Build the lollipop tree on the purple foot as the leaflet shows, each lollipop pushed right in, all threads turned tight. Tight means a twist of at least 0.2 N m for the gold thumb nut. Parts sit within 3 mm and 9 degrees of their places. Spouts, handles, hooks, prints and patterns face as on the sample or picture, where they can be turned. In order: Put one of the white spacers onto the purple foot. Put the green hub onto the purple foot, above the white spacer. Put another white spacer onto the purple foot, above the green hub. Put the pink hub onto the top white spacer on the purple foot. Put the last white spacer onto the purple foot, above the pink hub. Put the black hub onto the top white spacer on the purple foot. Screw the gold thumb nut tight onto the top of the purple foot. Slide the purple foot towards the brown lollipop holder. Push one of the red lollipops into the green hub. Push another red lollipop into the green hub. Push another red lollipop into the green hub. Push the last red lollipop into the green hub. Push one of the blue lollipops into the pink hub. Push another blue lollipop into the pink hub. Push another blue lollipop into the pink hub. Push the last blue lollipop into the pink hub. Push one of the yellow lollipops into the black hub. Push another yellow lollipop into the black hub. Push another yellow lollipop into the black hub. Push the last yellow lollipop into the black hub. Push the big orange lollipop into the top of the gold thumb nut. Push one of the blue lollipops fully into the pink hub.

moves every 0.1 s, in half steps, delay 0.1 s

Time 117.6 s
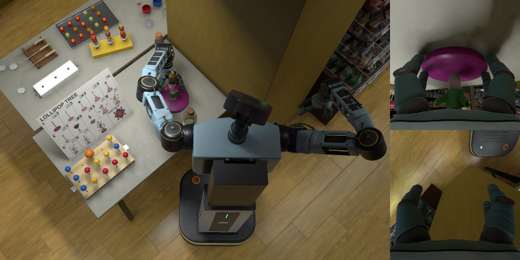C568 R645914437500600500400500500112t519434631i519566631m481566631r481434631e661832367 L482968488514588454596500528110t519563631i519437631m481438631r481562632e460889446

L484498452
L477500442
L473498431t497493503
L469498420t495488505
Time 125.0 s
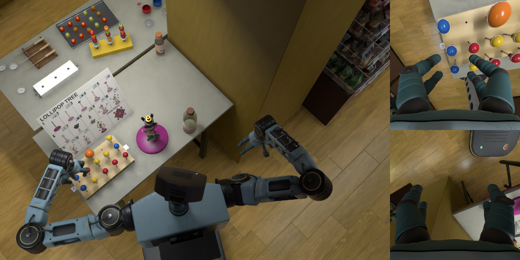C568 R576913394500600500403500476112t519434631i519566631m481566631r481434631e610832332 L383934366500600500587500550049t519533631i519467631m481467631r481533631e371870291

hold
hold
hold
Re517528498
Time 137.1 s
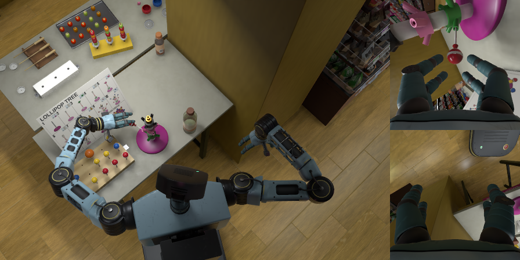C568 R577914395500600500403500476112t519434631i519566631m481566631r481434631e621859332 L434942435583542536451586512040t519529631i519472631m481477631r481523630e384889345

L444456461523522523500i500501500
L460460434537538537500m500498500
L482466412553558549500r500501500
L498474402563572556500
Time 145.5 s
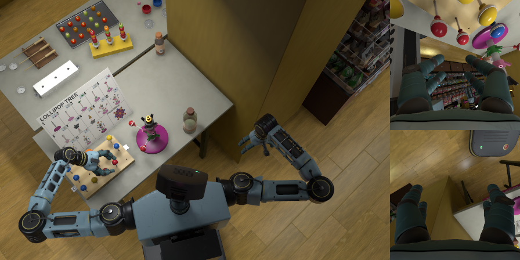C568 R577914395500600500403500476112t519434631i519566631m481566631r481434631e621859333 L417935377566575506508485598036t518526631i519473631m481474631r481526631e370873301

L480524490
hold
hold
hold
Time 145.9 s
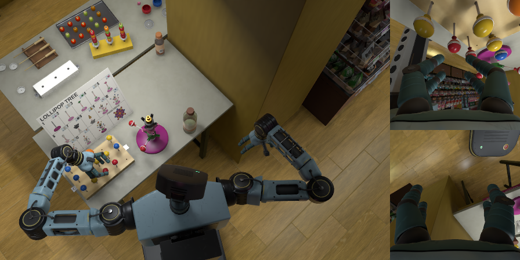C568 R577914395500600500403500476112t519434631i519566631m481566631r481434631e621859333 L412939375560580498505499600036t518526631i519473631m481474631r481527631e370873304

hold
L506516499500498500500
L511532499
L517546498
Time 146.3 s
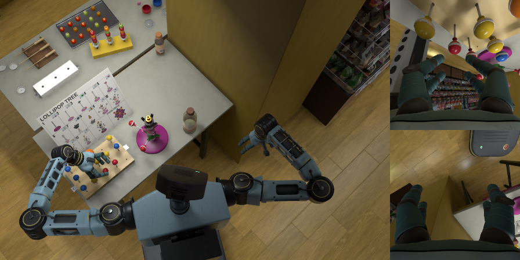C568 R577914395500600500403500476112t519434631i519566631m481566631r481434631e621859333 L412940375560580497504500600036t518526631i519473631m481474631r481527631e370873304

L517548498t500495500i500505500m500506500r500495500
L512536497t500489500i500511500m500512500r500489500
Lt500489500i500511500r500489500
Lt500496499i500506499m500507498r500494499
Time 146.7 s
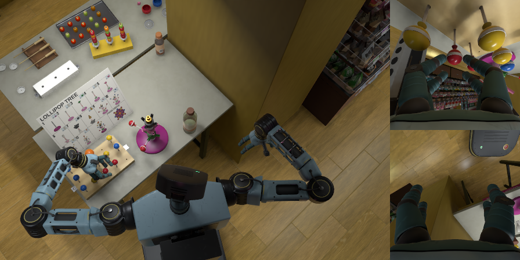C568 R577914395500600500403500476112t519434631i519566631m481566631r481434631e621859333 L414947375560580498504500600023t518519631i519480631m481482631r481519631e370875306

Lt501488495i500521491m500520491r500481492
Lt501477487i500538478m500533479r500467480
L498498499t500471483i500543470m500536473r500464473
L500488497i500543470m500527479r500472479
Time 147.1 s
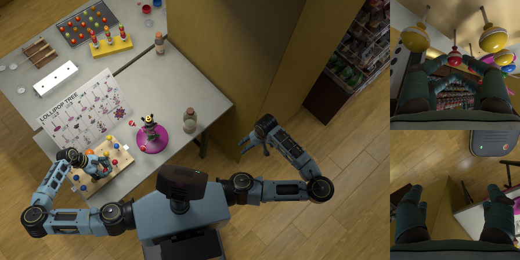C568 R577914395500600500403500476112t519434631i519566631m481566631r481434631e621859333 L414947375560580498504500600020t519517630i519481631m481496625r481506626e370875306

L501470498t500470484i500545468m500529478r500471478
L503436500502500501500t500471484
L509404502503500505500
L531374506506500512500
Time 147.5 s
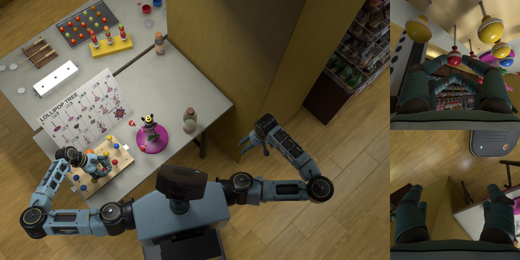C568 R577914395500600500403500476112t519434631i519566631m481566631r481434631e621859333 L414942375560580498504500600019t518516629i519481631m481496625r481506626e370875305

L559362516510500520500
L599372526512500530500
Re500502500 L630396535516500538500e500484584
L655428545518500545500e508480633
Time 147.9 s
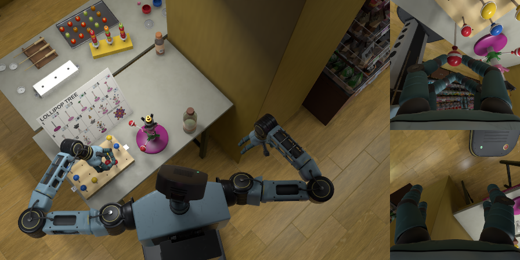C568 R577914395500600500403500476112t519434631i519566631m481566631r481434631e621859333 L424922378550587502504495600019t518516629i519481631m481496625r481506626e370871304

L667454549521500547500
L675478553522498550500
L677496552522498550500
L679512556522498553500
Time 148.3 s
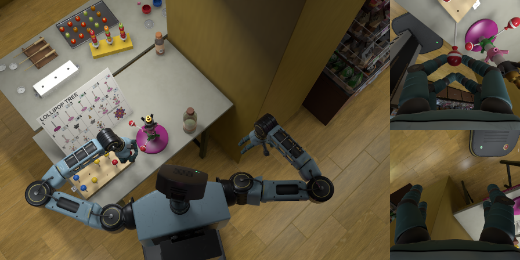C568 R577914395500600500403500476112t519434631i519566631m481566631r481434631e621859333 L448915386526596511506487599019t518516629i519481631m481496625r481506626e373868328

L678526558522500553500e683460711
L674542560521500552500e710468679
L667554562520500549500
L655570565517500544500
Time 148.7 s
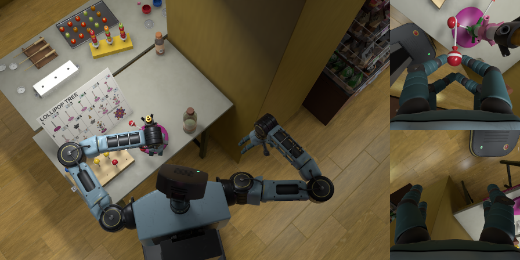C568 R577914395500600500403500476112t519434631i519566631m481566631r481434631e621859333 L478921398494597522512479597019t518516629i519481631m481496625r481506626e407862368

L638582567515500539500
L595590564511500531500
L551590558510500523500
L510572543
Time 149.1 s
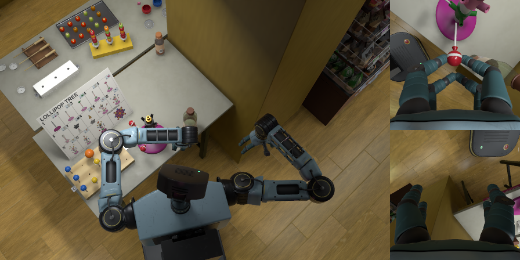C568 R577914395500600500403500476112t519434631i519566631m481566631r481434631e621859333 L494932407477593527516476596019t518516629i519481631m481496625r481506626e431864376

L485552529505502507500
L479530514
Lt501472485i500546467
hold
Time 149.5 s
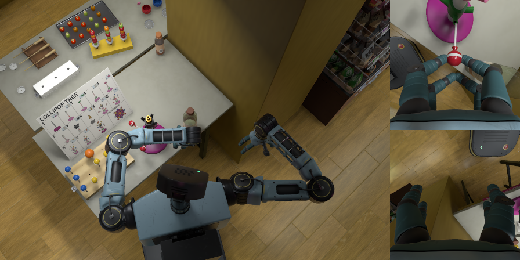C568 R577914395500600500403500476112t519434631i519566631m481566631r481434631e621859333 L493940412473592529517475595019t518516629i519481631m481496625r481506626e437869376

hold
hold
hold
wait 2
L497500498
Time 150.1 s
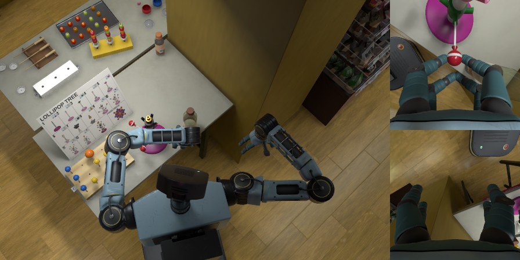C568 R577914395500600500403500476112t519434631i519566631m481566631r481434631e621859333 L493940412473592529517475595019t519516629i519481631m481496625r481506626e437869376

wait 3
L502502501500498497500
L503506502498498496500
L500508503
L495510503t499472486i501546466
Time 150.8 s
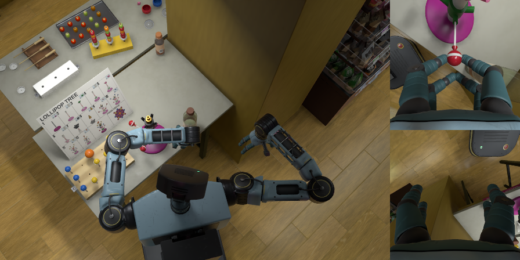C568 R577914395500600500403500476112t519434631i519566631m481566631r481434631e621859333 L493941412474592529516475595019t519516629i519481631m481496625r481506626e437869376

L486510505498500499500
L479512507
L474514507
L471516508500498500500
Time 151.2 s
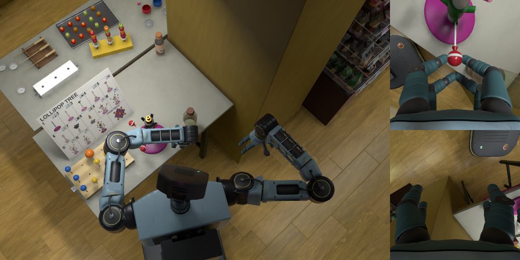C568 R577914395500600500403500476112t519434631i519566631m481566631r481434631e621859333 L492943413475593528516476596019t518517630i519482630m481496625r481506626e435870376

L469520511
L465520513
L470518512
hold
